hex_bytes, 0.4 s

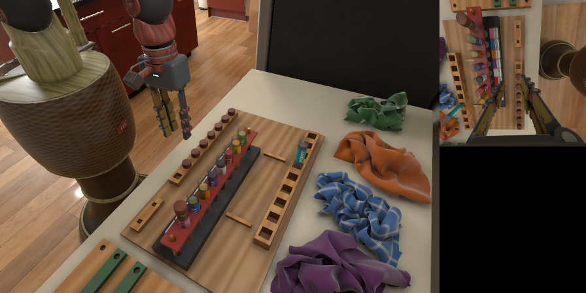R -117 399 469, 3 100 -4, -87 4 49, 36. Camera 595, -3 70 71, 100 4 0

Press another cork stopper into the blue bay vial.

6F28F9B7A8347EB806BA2
